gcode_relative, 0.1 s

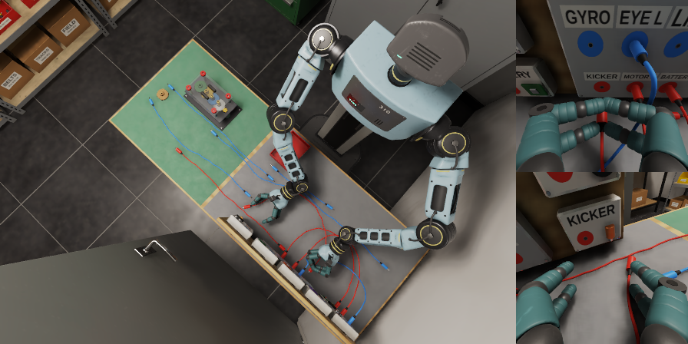R 578 -32 885, 86 -18 -47, -28 -95 -16, 76, tips 19 -46 131, 19 46 131, -19 48 131, -19 -46 131. L 614 280 920, 88 -1 -47, -1 -100 0, 0, tips 19 5 107, 19 -3 104, -19 -10 110, -19 10 110. Base. Camera 605 -25 2213, -11 -10 -99, -68 74 0

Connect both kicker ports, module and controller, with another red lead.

T1 G91 G1 X1.0 Y-1.0 Z3.8 A-0.4 B0.1 C-0.6 S54.8
T1 M100 (thumb) 0.0 9.0 -10.0
T1 M100 (index) 0.0 -10.0 -11.0
T1 M100 (middle) 0.0 -8.0 -11.0
T1 M100 (ring) 0.0 9.0 -11.0
